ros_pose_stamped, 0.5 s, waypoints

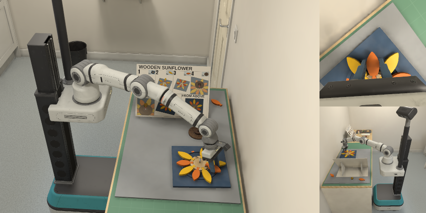R 760 -424 59, 22 -14 -96, -54 -84 0, 33. Base. Camera 550 -1638 1339, -4 79 -61, 100 6 1
pose: {position: {x: 0.7602, y: -0.4240, z: 0.0585}, orientation: {x: 0.950, y: -0.281, z: 0.128, w: 0.038}}
gripper: {position: 0.0334}
base: {forward: 0.0000, left: 0.0000, turn_left: 0.000}

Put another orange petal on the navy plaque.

pose: {position: {x: 0.7592, y: -0.4227, z: 0.0493}, orientation: {x: 0.950, y: -0.281, z: 0.128, w: 0.038}}
gripper: {position: 0.0256}
base: {forward: -0.0001, left: 0.0001, turn_left: -0.001}
